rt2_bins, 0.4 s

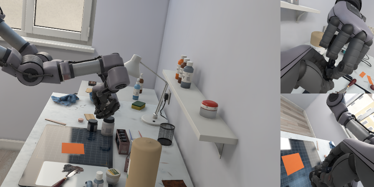R 599 22 264, 9 31 -94, -60 78 20, 12, tips 15 33 123, 21 59 125, 5 62 125, -11 40 61, -27 38 56. L 601 26 233, -53 -54 -65, -72 69 0, 19, tips 13 -31 124, 22 -63 125, 5 -66 126, -12 -43 56, -28 -40 51. Base. Camera 585 -1392 767, 12 95 -29, 99 -8 15

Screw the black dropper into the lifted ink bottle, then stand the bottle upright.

0 155 119 128 128 128 79 255 128 128 128 128 127 128 128 128 128 128 129 126 128 129 126 155 119 127 129 129 177 245 128 128 128 128 128 128 128 128 128 128 128 128 128 128 128 128 128 128
